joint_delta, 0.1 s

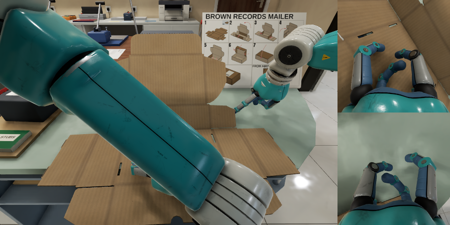R joints 51 38 -54 72 -136 69 25, 601 -275 770, 38 -7 -92, -89 -31 -34, 0, tips 0 -12 120, 39 0 123, 0 -17 87, -94 0 111. L joints 76 -4 -113 82 -138 105 141, 396 42 756, 69 46 -56, 56 15 82, 0, tips 0 12 119, 34 0 123, 0 17 87, -98 0 107. Torso joints 440. Base. Head 1 35. Camera 163 3 1049, 81 2 -58, 3 -100 0

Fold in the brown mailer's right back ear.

R500498500495501497498500t500499501i500500500m500500500r497500496 L496488494478515496466501t500501501i501500500m500500501r500500499 B500500500
